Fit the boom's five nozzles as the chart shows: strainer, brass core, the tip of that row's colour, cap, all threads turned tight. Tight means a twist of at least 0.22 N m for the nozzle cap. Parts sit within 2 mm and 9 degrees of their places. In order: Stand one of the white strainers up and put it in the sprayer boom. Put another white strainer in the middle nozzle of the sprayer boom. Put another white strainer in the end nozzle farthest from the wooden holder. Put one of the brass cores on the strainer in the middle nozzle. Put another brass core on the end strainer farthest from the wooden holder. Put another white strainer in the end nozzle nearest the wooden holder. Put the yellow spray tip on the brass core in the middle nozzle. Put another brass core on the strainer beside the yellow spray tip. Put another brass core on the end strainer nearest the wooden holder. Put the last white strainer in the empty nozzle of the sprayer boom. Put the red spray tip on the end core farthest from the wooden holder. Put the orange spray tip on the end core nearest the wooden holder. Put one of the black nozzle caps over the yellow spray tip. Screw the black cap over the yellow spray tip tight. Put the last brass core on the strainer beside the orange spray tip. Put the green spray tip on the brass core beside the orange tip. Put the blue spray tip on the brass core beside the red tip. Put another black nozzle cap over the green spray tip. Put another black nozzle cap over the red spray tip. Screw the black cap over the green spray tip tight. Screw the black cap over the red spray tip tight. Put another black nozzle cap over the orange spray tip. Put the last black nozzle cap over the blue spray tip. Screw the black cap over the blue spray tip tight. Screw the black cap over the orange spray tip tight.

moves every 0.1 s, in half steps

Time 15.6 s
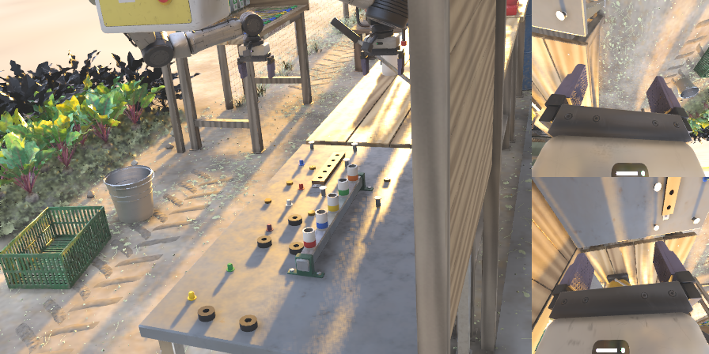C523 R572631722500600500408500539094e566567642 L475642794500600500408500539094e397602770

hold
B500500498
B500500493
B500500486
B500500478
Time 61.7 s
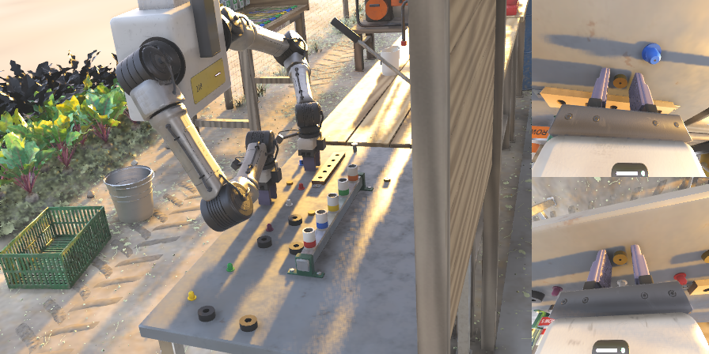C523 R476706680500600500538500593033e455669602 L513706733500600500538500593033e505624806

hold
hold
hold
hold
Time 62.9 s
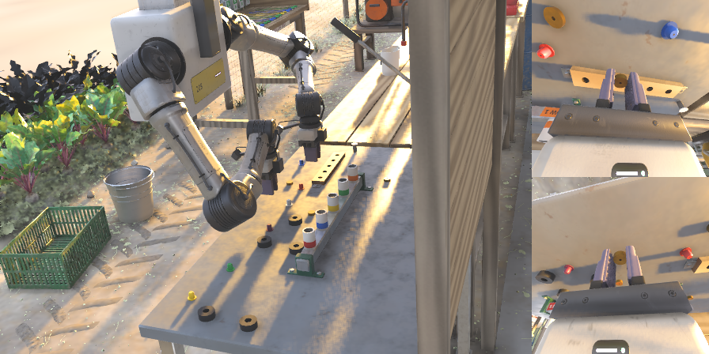C523 R479695670500600500538500593020e458666595 L514694722500600500538500593019e510625802

R530478392 L508474382
R530478392e485456406 L509476381
R531478395e483450409 L511476385
R531478395e477448412 L511476385
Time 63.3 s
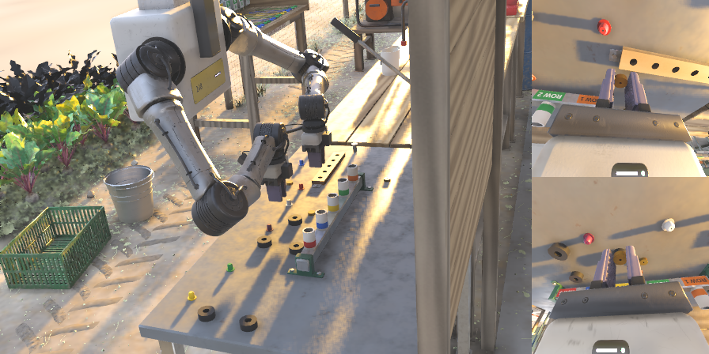C523 R486690648500600500538500593020e454657576 L516689698500600500538500593019e520637782

R530478394e472448416 L508476384
R529478394e469446422 L508476384
R531476395e467444427 L509474386
R531478395 L511474385
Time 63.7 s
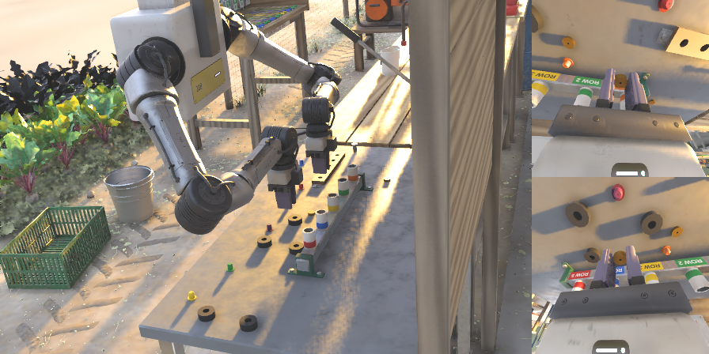C523 R491686629500600500538500593020e448646560 L518685677500600500538500593019e527643758

R530478394 L509476386e523502382
R530478394 L508476384
R531478395 L510482383
R530478398 L509488386
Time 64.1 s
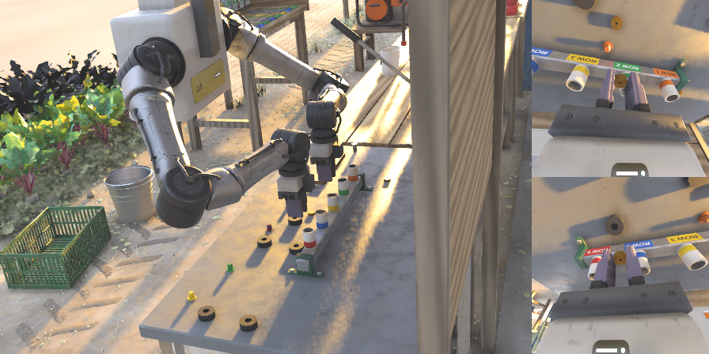C523 R498681604500600500538500593020e441635548 L520680650500600500538500593019e531643733

R526484407 L508492397
R521490422 L507494415
R516496444 L506496440
R510498465 L505498463
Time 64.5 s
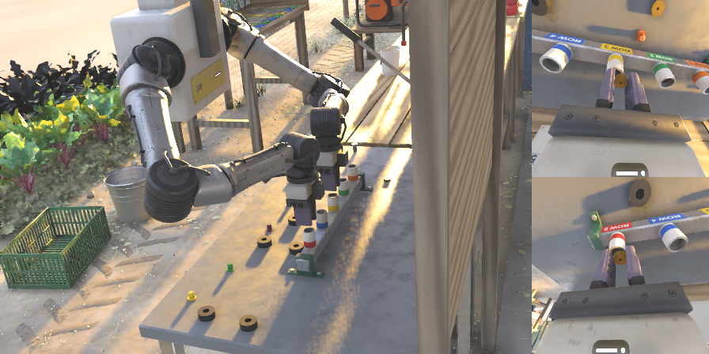C523 R502679589500600500538500593020e436628543 L521679633500600500538500593019e529641715

R505500482 L502498481
hold
R501500502
hold
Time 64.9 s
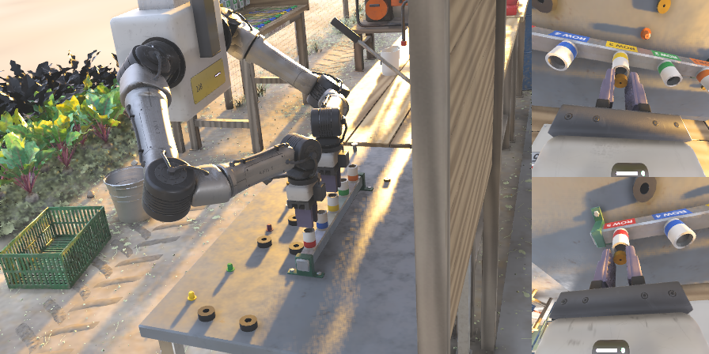C523 R503679588500600500538500593020e435627543 L521679632500600500538500593019e529641713

hold
hold
R500512500 L500512500
R500522500 L500522500
R499524503 L498524501
